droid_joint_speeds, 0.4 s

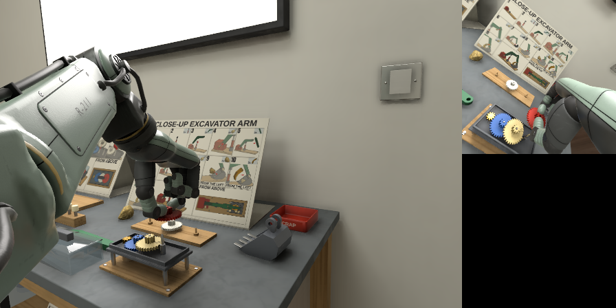R joints -48 -8 119 -25 -79 38, 423 274 104, 7 1 -100, 99 14 7, 1, tips 23 40 128, 25 68 130, 8 53 77, -13 50 69. Torso joints 730. Base. Camera 117 -130 280, 76 64 -14, 64 -77 -3

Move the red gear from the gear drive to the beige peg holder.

[0.20, 0.49, -0.57, 0.09, 0.15, -0.15, 1.00, 0.000, 0.000, 0.000, 0.000, 0.000, 0.000, 0.000, 0.000, 0.000, 0.000, 0.002, -0.004, 0.000, 0.000, 0.000, 0.000]
